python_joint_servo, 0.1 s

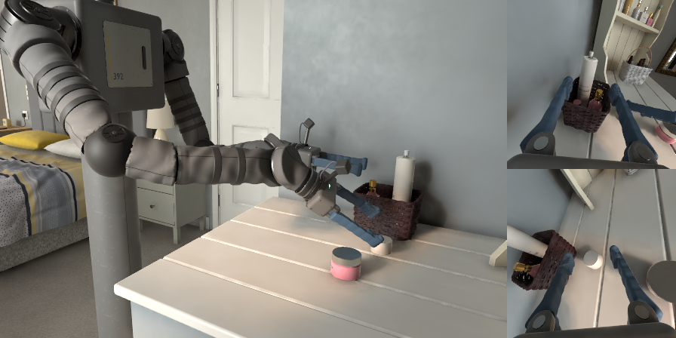R joints 49 16 -65 67 29 -38 -107, 765 -10 809, 76 36 -54, 17 -91 -38, 76. L joints 13 10 -21 96 -25 -33 -123, 703 169 900, 100 -3 -9, -3 -100 3, 78. Camera 817 -827 1120, -38 90 -23, 92 39 1
right.servo_j([0.863, 0.275, -1.126, 1.175, 0.505, -0.662, -1.863])
right.gripper.move(0.076)
left.servo_j([0.221, 0.178, -0.367, 1.683, -0.444, -0.574, -2.153])
left.gripper.move(0.078)

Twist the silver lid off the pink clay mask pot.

right.servo_j([0.856, 0.233, -0.991, 1.180, 0.669, -0.897, -1.604])
left.servo_j([0.143, 0.220, -0.439, 1.753, -0.450, -0.492, -2.151])
